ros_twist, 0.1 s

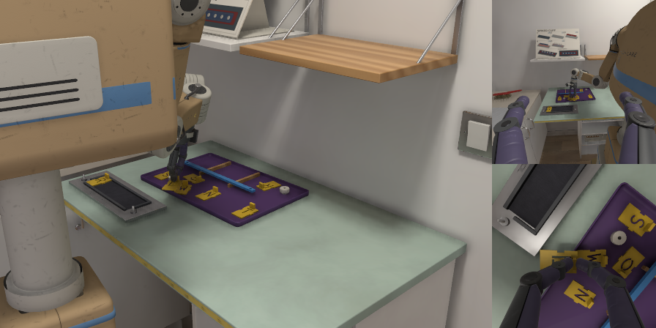R 357 -402 62, 13 14 -98, 71 -71 0, 1, tips 0 -8 146, 0 9 146. L 250 232 444, 12 -99 -7, -99 -12 2, 126, tips 0 75 146, 0 -74 147. Base. Camera -865 125 614, 80 -48 -37, -52 -85 -1

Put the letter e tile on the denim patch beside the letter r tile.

right_twist: {linear: {x: 0.184, y: 0.157, z: -0.003}, angular: {x: -0.05, y: 0.00, z: -0.78}}
right_gripper: {position: 0.000}
right_thumb: {thumb_x: 0.000, thumb_y: 0.000, thumb_z: 0.000}
right_index: {index_x: 0.000, index_y: 0.000, index_z: 0.000}
left_twist: {linear: {x: 0.000, y: 0.000, z: 0.000}, angular: {x: 0.00, y: 0.00, z: 0.00}}
left_gripper: {position: 0.126}
left_thumb: {thumb_x: 0.000, thumb_y: 0.000, thumb_z: 0.000}
left_index: {index_x: 0.000, index_y: 0.000, index_z: 0.000}
cmd_vel: {linear: {x: 0.000, y: 0.000}, angular: {z: 0.00}}
